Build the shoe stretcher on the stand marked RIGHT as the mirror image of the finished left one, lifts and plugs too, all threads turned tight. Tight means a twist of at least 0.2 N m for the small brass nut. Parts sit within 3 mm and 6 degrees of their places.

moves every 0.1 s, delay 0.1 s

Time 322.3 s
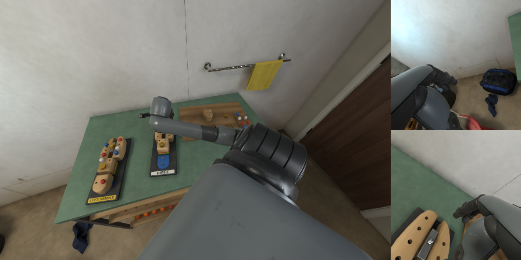C550 R466626374500600499482501598077t517502624i528594625m506597625r487540567e559597320 L358565199500600501578501437096t517513622i529394623m506393625r482393621e421577133 E448550

R554496532500457500500t500503500i500496500m500495500
R551498530500458501500t500501500i500497500m500495500
R548500529500460501500i500499500
R546502528500462501500
R545504528500463501500
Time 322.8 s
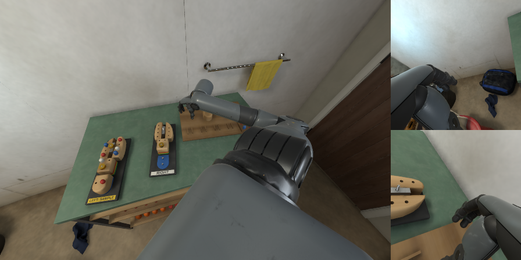C550 R493626389501600500419501559065t517506624i527587625m506588625r487540567e581577317 L358565199500600501578501437096t517513622i529394623m506393625r482393621e421577133 E448550

R545506528500464500500
R546510529499465500500
R544515528499467501500
R533518520499474501500
R521518511500483500500
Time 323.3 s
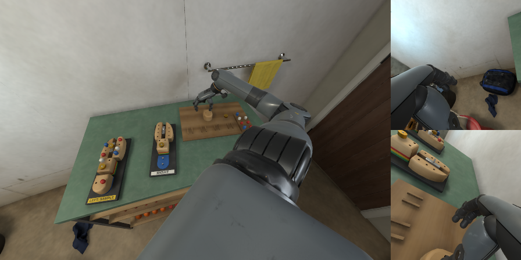C550 R517631404498600500400498500064t517506624i527587624m506587625r487540567e573575326 L358564199500600501578501437096t517513622i529394623m506393625r482393621e421577133 E448550

R510512504500492499500
hold
hold
hold
R500511500
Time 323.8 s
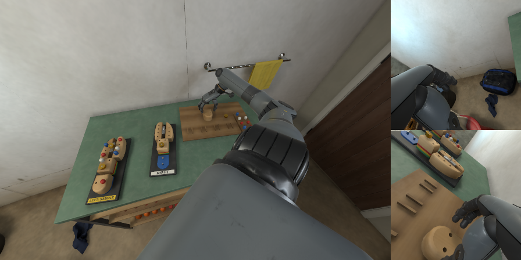C550 R520635405499600500401499489064t517506624i527587624m506587625r487540567e570576328 L358565199500600501578501437096t517513622i529394623m506393625r482393621e421577133 E448550

R500521501500500499500
R499522500
R500516500
R500508500
R500502500
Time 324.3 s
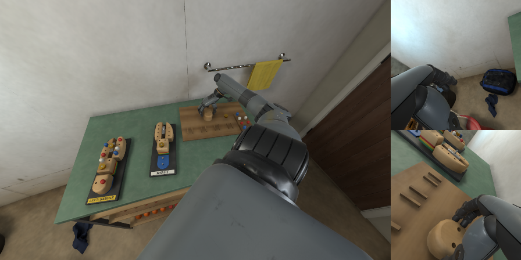C550 R520644405500600499401500489064t517506624i527587624m506587625r487540567e567579328 L358565199500600501578501437096t517513622i529394623m506393625r482393621e421577133 E448550

R500500500
hold
Rt500502500i500497500m500497500
Rt500504500i499494500m500495500
Rt500504500m500495500
Rt500504500i499495500m500495500
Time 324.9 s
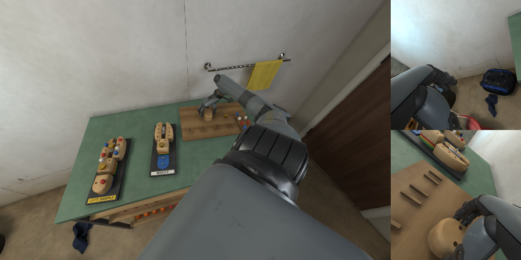C550 R520644406500600500401500490058t517509624i527583625m506584625r487540567e567579329 L358565199500600501578501437096t517513622i529394623m506393625r482393621e421577133 E448550

Rt500504500i500499500m500495500
Rt500499500m500495500
Rt500502500i500498500m500499500
Rt500510500i500495500m500496499r500500498
Rt501518498i499492499m500493498r500500497
Rt501520498i499491499m500492498
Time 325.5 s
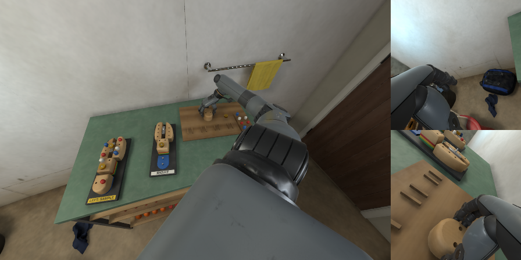C550 R520644406500600500401500490053t517511624i527581625m506580625r487540565e567579329 L358565199500600501578501437096t517513622i529394623m506393625r482393621e421577133 E448550

R500498500t501520497i499490499m500490498r500500497
R500489500i499489499r500500497
R499478499
R496464494r500500497
R491455486
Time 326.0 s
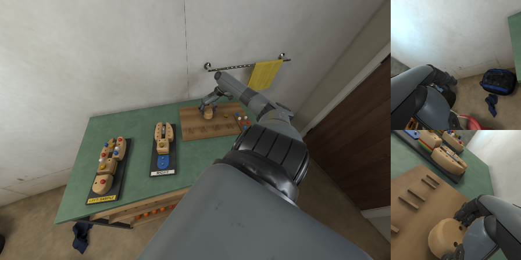C550 R520635404500600500401500490052t516512623i527580625m506580625r487540561e571576327 L358564199500600501578501437096t517513622i529394623m506393625r482393621e421577133 E448550

R482455474
R473461464t502520498i499490499r500501498
R468469457
R466476454e517493486
R465483451t503520498r500501498e514495487
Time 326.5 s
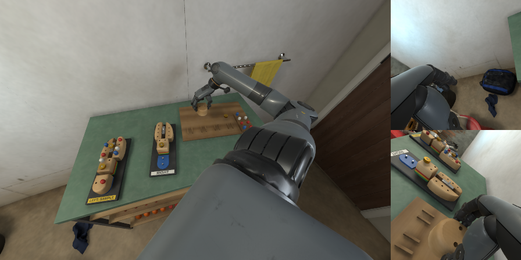C550 R506616386500600500401500490052t516512624i527580625m506579625r487541558e582570320 L358565199500600501578501437096t517513622i529394623m506393625r482393621e421577133 E448550

R464487450500501501500e510497490
R463490450
R463493449
R463496449499500500500
R463499449
